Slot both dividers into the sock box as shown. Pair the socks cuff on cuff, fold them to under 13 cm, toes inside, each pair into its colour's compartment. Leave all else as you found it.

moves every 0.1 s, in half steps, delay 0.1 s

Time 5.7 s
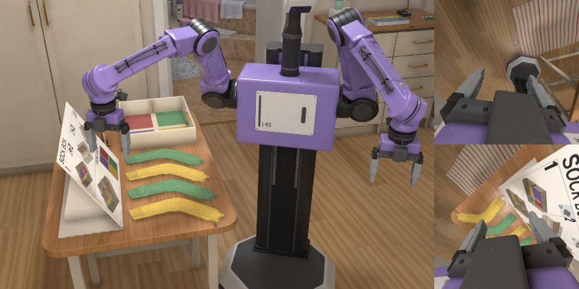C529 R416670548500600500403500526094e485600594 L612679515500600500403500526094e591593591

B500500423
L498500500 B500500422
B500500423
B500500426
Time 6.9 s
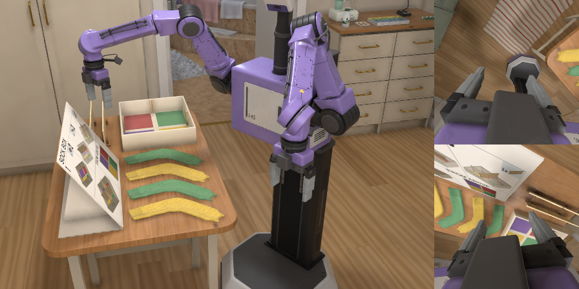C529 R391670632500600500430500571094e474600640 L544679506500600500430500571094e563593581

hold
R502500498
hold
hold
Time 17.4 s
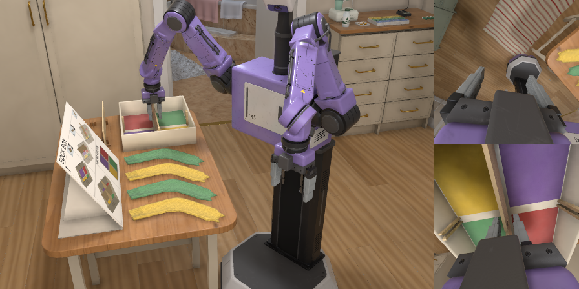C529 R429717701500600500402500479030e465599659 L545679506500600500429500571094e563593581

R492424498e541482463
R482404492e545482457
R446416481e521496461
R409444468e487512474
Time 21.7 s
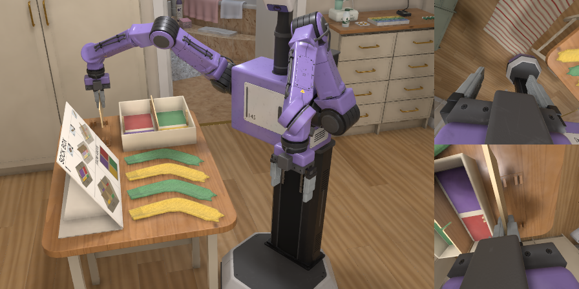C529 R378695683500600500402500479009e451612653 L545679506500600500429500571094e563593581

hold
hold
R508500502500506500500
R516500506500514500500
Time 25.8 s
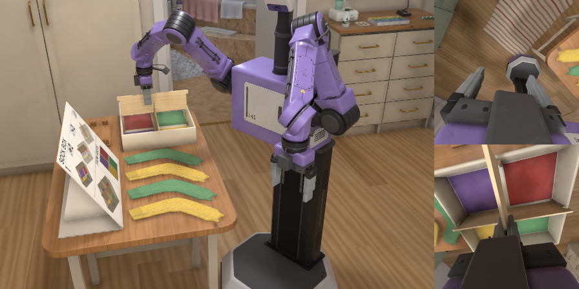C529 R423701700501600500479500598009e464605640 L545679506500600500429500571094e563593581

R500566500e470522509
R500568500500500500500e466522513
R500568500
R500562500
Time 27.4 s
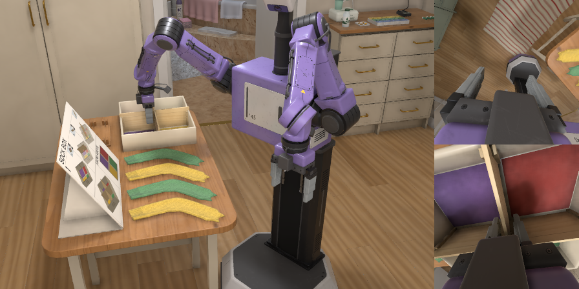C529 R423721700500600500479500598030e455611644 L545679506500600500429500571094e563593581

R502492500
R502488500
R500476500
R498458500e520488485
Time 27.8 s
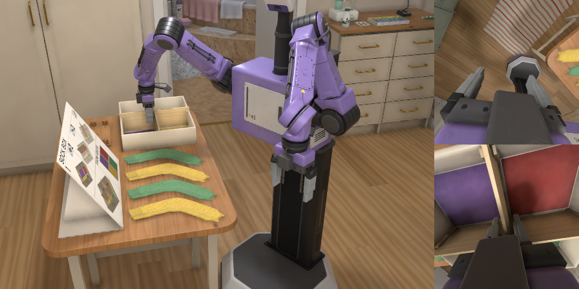C529 R423720700500600500479500598030e455611644 L545679505500600500429500571094e563593581

R500428498e535480477
R500406494500498500500e547474471
R499410476500488500500e553474467
R499430456500478498500 L498502500
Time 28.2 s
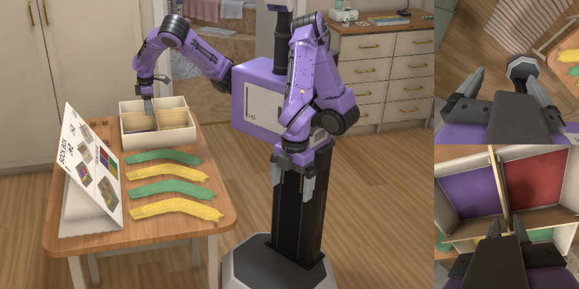C529 R422707699500600500477500597030e462607640 L545679506500600500429500571094e563593581

R496460436500466498500 L482512504e502498494
R494482422498458498500 L462524509e506498486
R494494414498452498500 L434544518e507498472
R496500410498452498516 L409560524e505500458
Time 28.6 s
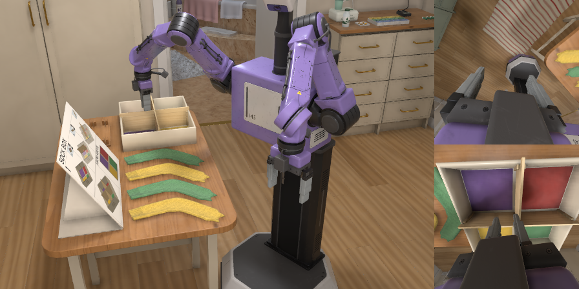C529 R422702688500600500458500591030e470605634 L540682507500600500429500571094e563593579

R496502408500452498500 L391570533e499504446
R496504412500454498500 L387572535e496508436
R496502436498466500500 L415552528e518502428
R497502464498480500500 L448530517e548496419
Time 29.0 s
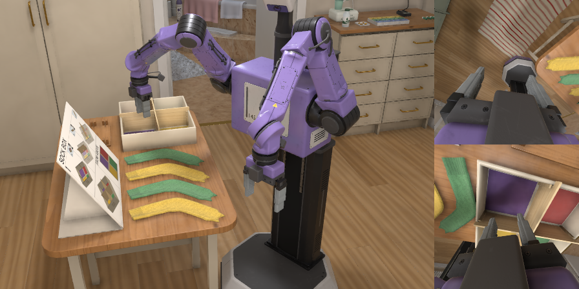C529 R421702675501600500438501579046e475605629 L525692511501600500429501571094e563593573

Le574494412
Le586498408
Le590508406
Le588518404
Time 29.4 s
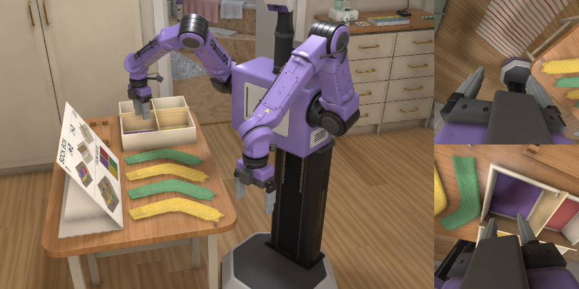C529 R421702672501600500434501575046e477605628 L521695513500600500429500571094e572593560

R500500500 Le586530402
Le582542402
Le578554402
Le574566404
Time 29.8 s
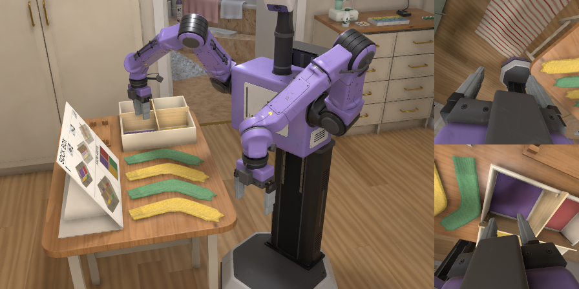C529 R421702672501600500434501575046e477605628 L521695513500600500429500571094e588598541

Le568576406
Le562586408
Le554594415
R500500488500492500500 L486508510500500500463e524582431
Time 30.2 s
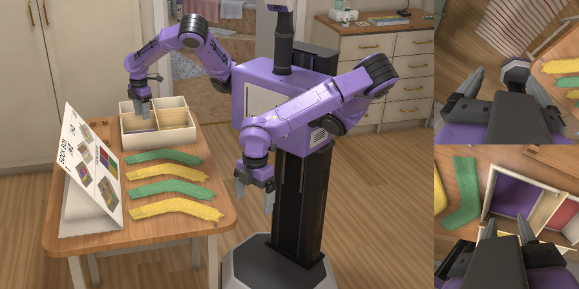C529 R421702672501600500434501575046e477605628 L521695513500600500430500571094e597607530

R497502460500478500500 L455528533500498500500e473552457
R494502434500466498500 L428544564500496500500e426518482
R492504418500456498500e532486499 L414550594500494502500e402494502
R494504412500452498500e530476515 L417546616500490502500e398482517
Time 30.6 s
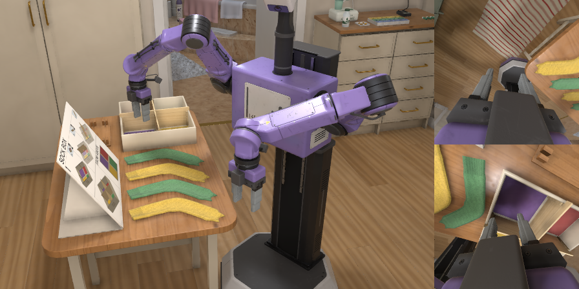C529 R420703664502600500424501565046e480605626 L512700520500600500428500570057e591617521

R494504410498450498500e529476519 L429536632502488502500e405476526
R496502410498452500500e522482513 L442528642502488502500e409474538
R496504410498452498500e514486516 L450524647502488504500e411474546
R494508408498452498500e510490510 L452524649502488504500e411474552
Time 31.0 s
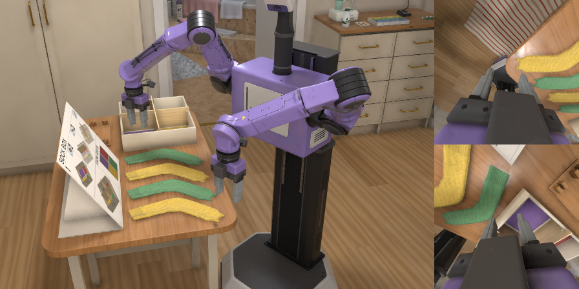C529 R420703650503600501409502542046e484601628 L502705541499600500424500565057e576613526

R494512408498450498500e504496504 L454524649504488502500e410478560
R494514408498450498500e496496506 L454522649504488502500e408482566
R494518408498450500500e492500504 L454522649504488502500e408486574
R494520408498452500500 L454522649502488502500e410492580
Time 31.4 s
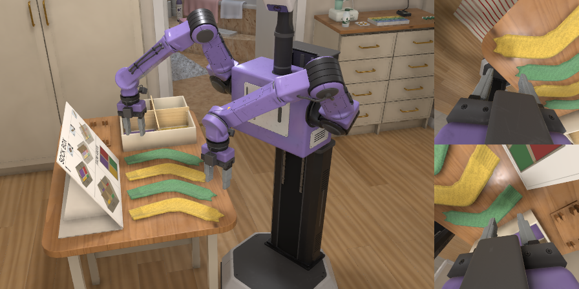C529 R419705636503600501401503516046e484601629 L494708564498600501420498560057e562610536

R494522408498452500500 L454522649502488502500e412496586
R496524408498452498500e482514490 L454522647502488502500e416502590
R496526408498452498500e472512499 L456522643502488502500e422512584
R496526410498452498500e470514497 L461520629502490502500e432518576
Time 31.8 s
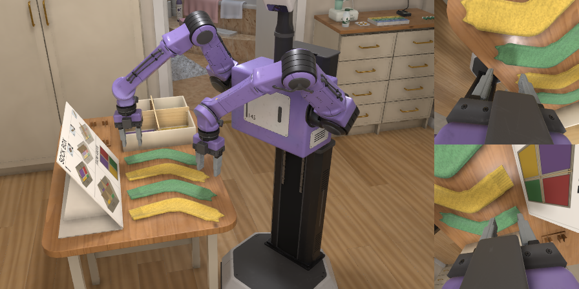C529 R418709621504600501401504489046e482603628 L487711587498600501416497554057e548610550

R494524412498454498500 L469516607502492502500e448518561
R494522422498458500500 L478512575
R496518436498466500500 L489506542
R499512454500476500500
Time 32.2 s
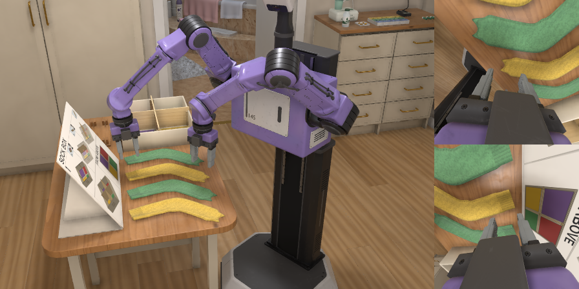C529 R417713608504600502406504466046e478606626 L482713601497600502414497551057e541612558

R501506474500486500500
hold
hold
R500500500
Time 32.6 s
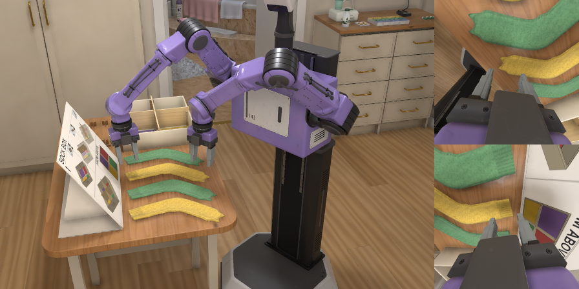C529 R417714605504600502408505460046e478607625 L482713601497600502414496551057e540612559

hold
L500500500
R500510500 L498510500
R498528502 L498528500
R498550502 L498550500
R496568502 L498568500
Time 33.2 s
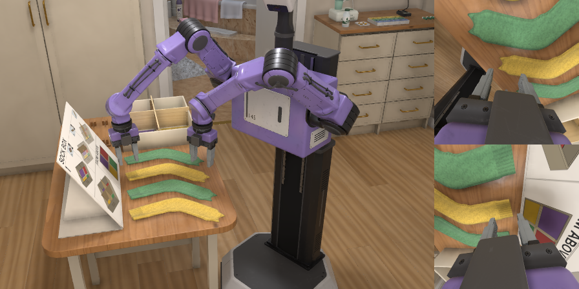C529 R417716605504600502408504460046e476608624 L482716601497600502414496551057e539614559

R498572500 L498574502
R498566500 L498566500e472534505
R500554500 L500554502e476534495
R500540500 L502540500e482532486
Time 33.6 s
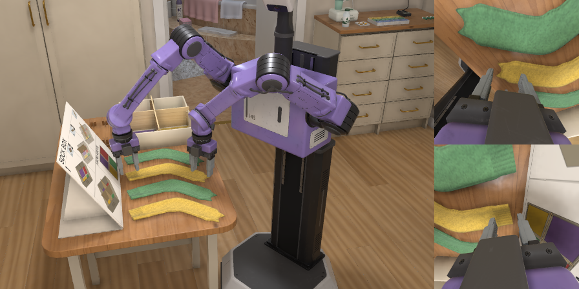C529 R416727605504600502408505460046e471614622 L481727602497600502414496551057e534619561

R502526500500500500492 L500526502500500502490e488526486
R506514502 L494514504e490522486
R508506504500500500493 L490506506500500500479
R512502506 L486502508
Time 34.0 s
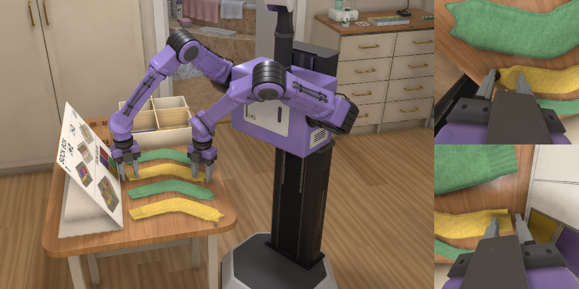C529 R416731605504600502408505460031e470615621 L481731602496600502414496551036e532623559

R512504506500500500490 L486502508500500500490
R512502506500500500490 L486502508e492516498
R510504504500500500492 L486502508500500500490e492520494
R512504506 L484502508e492522490
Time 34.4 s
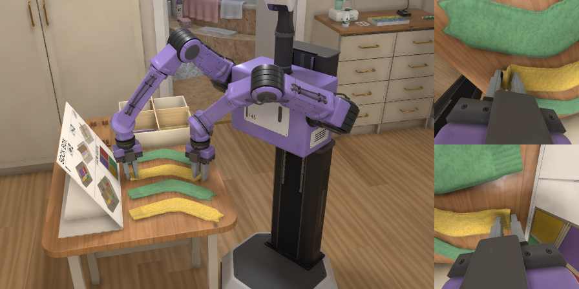C529 R418731606504600502408505460013e470614622 L479731603496600502414496551016e531625558

R512504504500500500494 L486502506500500500492e492520494
R514504506500500500494 L484502508500500500492
R512504506 L486502506500500500495
hold
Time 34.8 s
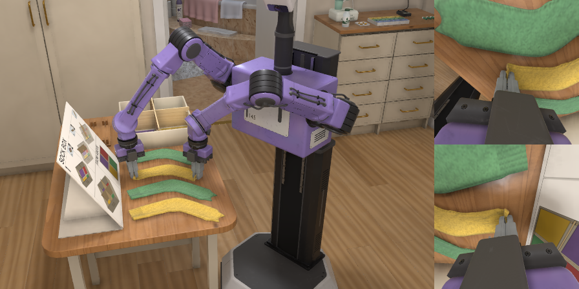C529 R420731607504600502408504460004e471613622 L477731604496600502414496551006e530627558

hold
hold
hold
R504486496500500500500 L502486496
R506466490e526482499 L504464490498500498500
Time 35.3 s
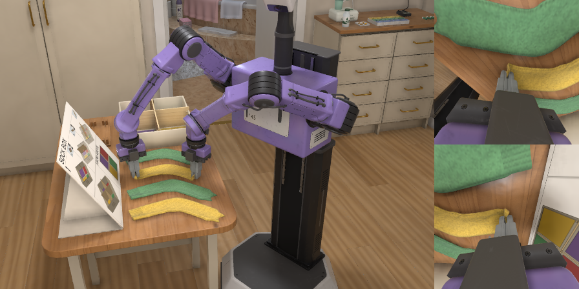C529 R421731607504600502408504460004e472613622 L476731605496600502414496551003e530628558

R508438484498500502495e542470503 L506438484498500496500
R509416480498500504500e546458517 L509418478
R511404474e547452529 L511406474498500496500
R513402468498500504500e547454531 L513404468498500496500
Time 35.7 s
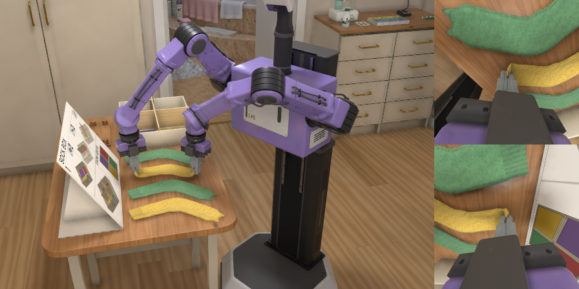C529 R422723605503600501408503460003e477609623 L477723603497600502414497551003e533624556

R519410456498500504500e543460529 L517410456498500494500
R525424441e539470521 L524422439
R536446415e520484513 L534444413498500496500
R543468395e506496504 L541468393
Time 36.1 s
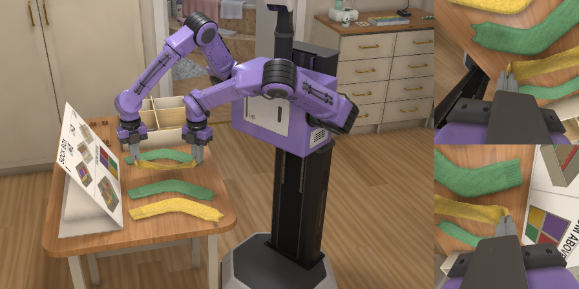C529 R424709599501600500408501460003e484602627 L479709596499600501414499551003e540617551

R549488383e492508492 L545490381
R547500385e488516482 L545502383
R542506403e486518482 L539506401
R532506425e484516488 L530506425
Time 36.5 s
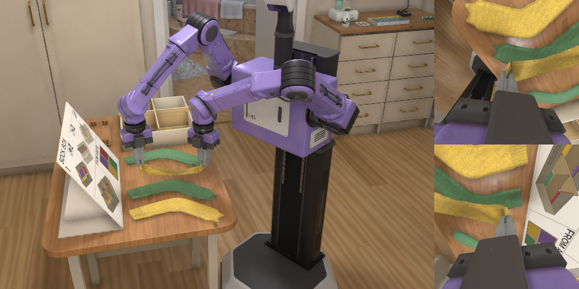C529 R432705582500600501408501460003e484603627 L486705579500600500414500551003e551614540

R519504456e488510494 L519504456
R509502478e492504498 L509502478
Re498500500
hold
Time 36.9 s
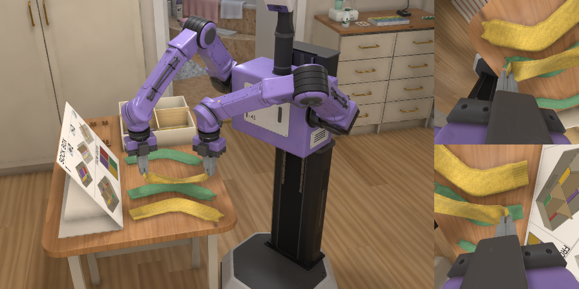C529 R436706573501600500408501460003e482605625 L490706569500600500414500551003e557615534

hold
hold
hold
R500500498500500502500 L500500498
R499504480 L497504480
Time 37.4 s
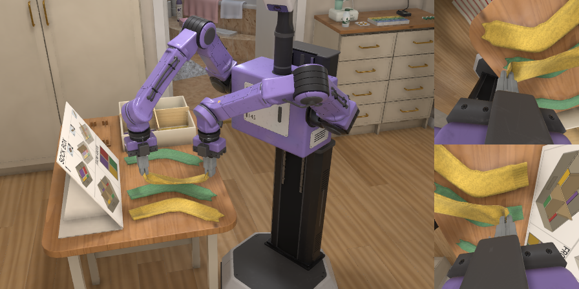C529 R436706572501600500408501460003e482605625 L490706569500600500414500551003e557615534

R497510460 L497510460
R496522438e471538471 L496522438e513524470
R494532424e463550465 L496534424e513532464
R494546422 L496548422e507538464
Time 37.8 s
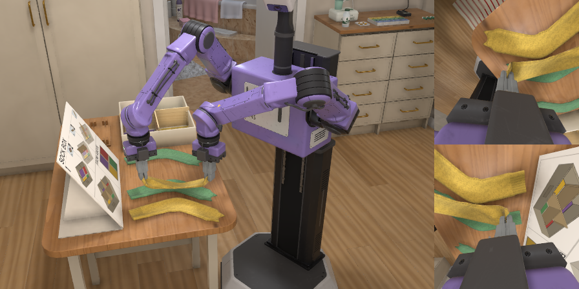C529 R435709565500600501408500460003e479610621 L489708561500600500414500551003e559618530

R494556428 L494556428e503538468
R497564442e471564461 L497562442e495538474
R499566454e469560471 L499566454e491538480
R499560468 L499560468e490532486
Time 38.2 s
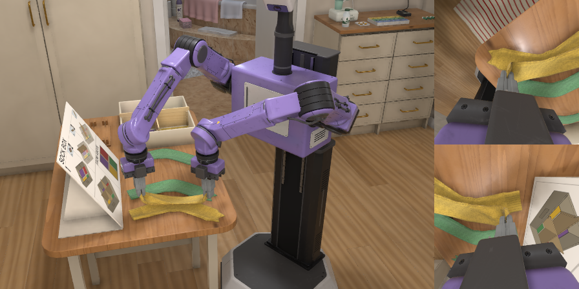C529 R435718554500600501408500460003e474620614 L489718551500600500414500551003e558624526

R499554478 L499554480e488528490
R498546488 L500546488e488524492
R498540492500500500515 L500540492500500500515
R492528492 L508528492
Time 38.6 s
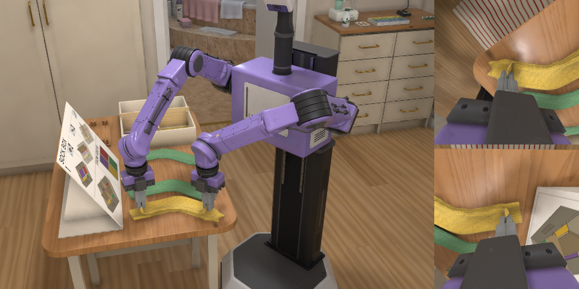C529 R434726552500600500408500460006e472626612 L489726548500600500414500551006e557628524

R484516490500500500530 L514514490500500500530
R478506491 L522506487
R476498491 L524498487
R480482493 L522482487
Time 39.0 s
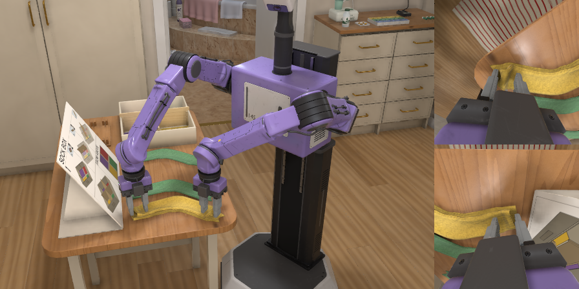C529 R431728550500600501408500460036e470629611 L491728547500600500414500551036e558629523

R484464492 L516464490
R486452494 L512452492e530478497
R490450494 L512450496e530480497
R492462496 L508462496
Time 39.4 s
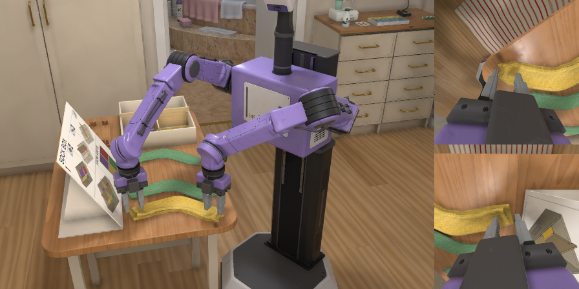C529 R429722549500600500408500460036e469628612 L494722545500600500414500551036e563625522

hold
hold
hold
hold
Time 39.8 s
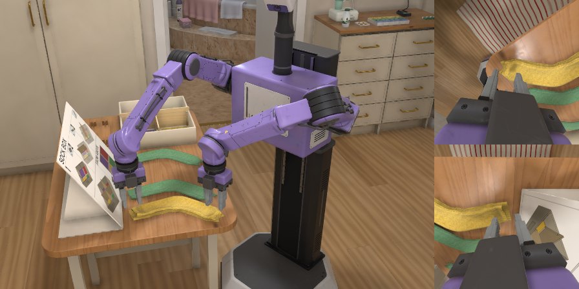C529 R428719549500600500408500460036e469627612 L494719545500600500414500551036e564624522

hold
R504514502502500496514 L500514504502500504526
R508528504504500492500 L498530508504500508500
R508546504 L500546508504500508500
R504552502 L500554504
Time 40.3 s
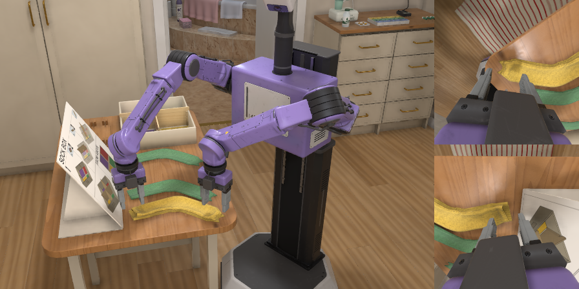C529 R429722549502600502408503460050e468630611 L494721545498600501414498551062e564626521

R502550502 L500548502e488526492
R502538502 L500538502
R502528502 L500528500
R502520500500500500492 L500522500500500500488
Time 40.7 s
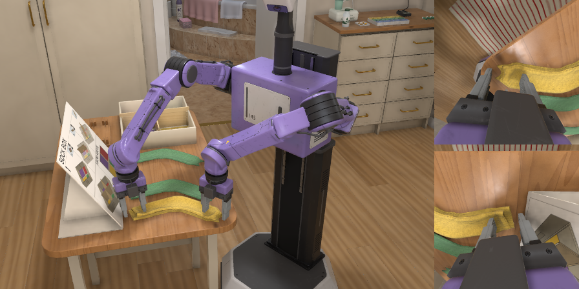C529 R430729549504600502408504460050e467634610 L494729546497600502414496551062e563629520

R504514502 L496514502
R506508502500500500491 L490508506500500500488
R510506504 L486504508
R512506506500500500491 L484504510500500500490
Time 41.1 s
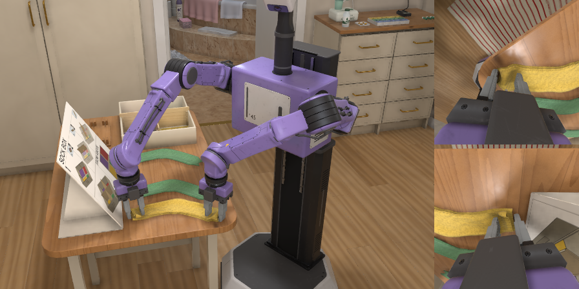C529 R430730550504600502408504461033e467634610 L493730546496600502414496551038e561630521

R514506506 L484504510500500500490
R512506506500500500491 L484506510500500500490
R514506506 L484506510500500498490
R512508506500500500493 L484506508500500498491
